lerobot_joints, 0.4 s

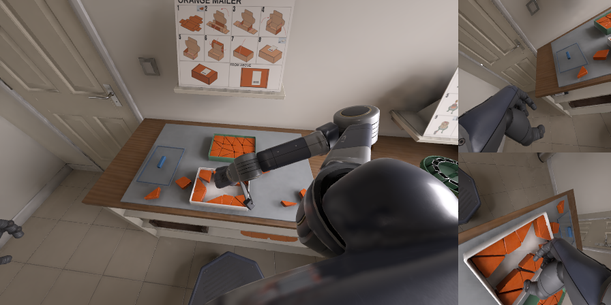R joints 58 83 -119 125 38 -57 5, 382 -186 97, 30 -46 -84, 37 87 -34, 27, tips 15 18 124, 15 76 126, 6 43 74, -10 40 66, -21 39 60. L joints 104 85 -77 117 89 -67 3, 382 380 264, 0 0 -100, -99 17 0, 21, tips 15 -22 124, 15 -72 125, 6 -43 74, -10 -40 66, -21 -39 59. Torso joints 661. Base. Head -27 50. Camera 100 -35 668, 57 -30 -77, -46 -89 0
{"right_j1.pos": 58.0, "right_j2.pos": 82.8, "right_j3.pos": -118.7, "right_j4.pos": 125.1, "right_j5.pos": 38.4, "right_j6.pos": -56.7, "right_j7.pos": 5.2, "right_grip.pos": 28, "right_thumb_x.pos": 14.6, "right_thumb_y.pos": 18.0, "right_thumb_z.pos": 124.3, "right_index_x.pos": 14.9, "right_index_y.pos": 75.6, "right_index_z.pos": 125.6, "right_middle_x.pos": 6.1, "right_middle_y.pos": 43.3, "right_middle_z.pos": 74.3, "right_ring_x.pos": -10.0, "right_ring_y.pos": 40.0, "right_ring_z.pos": 65.9, "right_little_x.pos": -21.2, "right_little_y.pos": 38.8, "right_little_z.pos": 59.8, "left_j1.pos": 103.8, "left_j2.pos": 85.3, "left_j3.pos": -77.2, "left_j4.pos": 116.6, "left_j5.pos": 89.5, "left_j6.pos": -66.5, "left_j7.pos": 2.7, "left_grip.pos": 22, "left_thumb_x.pos": 15.1, "left_thumb_y.pos": -21.8, "left_thumb_z.pos": 124.0, "left_index_x.pos": 15.0, "left_index_y.pos": -72.2, "left_index_z.pos": 125.4, "left_middle_x.pos": 6.1, "left_middle_y.pos": -43.3, "left_middle_z.pos": 73.8, "left_ring_x.pos": -9.6, "left_ring_y.pos": -40.4, "left_ring_z.pos": 65.8, "left_little_x.pos": -21.2, "left_little_y.pos": -38.8, "left_little_z.pos": 59.4, "t1.pos": 661.3, "forward.pos": 0.0, "left.pos": 0.0, "turn_left.pos": 0.0, "pan.pos": -27.3, "tilt.pos": 50.0}

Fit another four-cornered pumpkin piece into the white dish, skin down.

{"right_j1.pos": 53.0, "right_j2.pos": 78.5, "right_j3.pos": -113.0, "right_j4.pos": 121.0, "right_j5.pos": 39.7, "right_j6.pos": -65.8, "right_j7.pos": 15.2, "right_grip.pos": 56, "right_thumb_x.pos": 14.6, "right_thumb_y.pos": 0.0, "right_thumb_z.pos": 124.3, "right_index_x.pos": 14.9, "right_index_y.pos": 93.6, "right_index_z.pos": 125.6, "right_middle_x.pos": 6.0, "right_middle_y.pos": 43.4, "right_middle_z.pos": 74.5, "right_ring_x.pos": -10.0, "right_ring_y.pos": 39.9, "right_ring_z.pos": 65.7, "right_little_x.pos": -20.9, "right_little_y.pos": 38.7, "right_little_z.pos": 59.8, "left_j1.pos": 103.8, "left_j2.pos": 85.2, "left_j3.pos": -77.3, "left_j4.pos": 116.6, "left_j5.pos": 89.5, "left_j6.pos": -66.5, "left_j7.pos": 2.7, "left_grip.pos": 22, "left_thumb_x.pos": 15.0, "left_thumb_y.pos": -21.8, "left_thumb_z.pos": 123.9, "left_index_x.pos": 14.9, "left_index_y.pos": -71.6, "left_index_z.pos": 125.3, "left_middle_x.pos": 6.0, "left_middle_y.pos": -43.5, "left_middle_z.pos": 74.0, "left_ring_x.pos": -9.6, "left_ring_y.pos": -40.4, "left_ring_z.pos": 65.4, "left_little_x.pos": -21.0, "left_little_y.pos": -38.8, "left_little_z.pos": 59.5, "t1.pos": 661.3, "forward.pos": 0.0, "left.pos": 0.0, "turn_left.pos": 0.0, "pan.pos": -27.2, "tilt.pos": 50.0}
